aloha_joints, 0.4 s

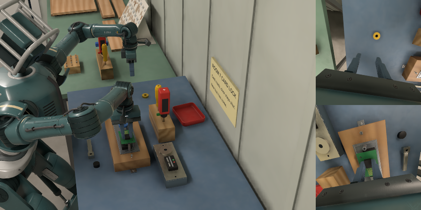R joints 111 20 -106 103 -73 78 -28, 408 -32 933, 0 0 -100, -96 -28 0, 19. L joints 109 80 -95 109 -83 102 -142, 384 408 976, 0 1 -100, 15 -99 -1, 44. Torso joints 323. Base. Camera 621 -1318 1932, -6 83 -55, 100 5 -2
[1.896, 1.402, -1.651, 1.897, -1.446, 1.788, -2.482, 0.40, 1.935, 0.349, -1.850, 1.802, -1.266, 1.356, -0.488, 0.17, 0.323, 0.000, 0.000, 0.000]

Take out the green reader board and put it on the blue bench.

[1.897, 1.400, -1.651, 1.898, -1.445, 1.789, -2.480, 0.40, 1.999, 0.421, -1.793, 1.813, -1.201, 1.443, -0.534, 0.13, 0.323, 0.000, 0.000, 0.000]
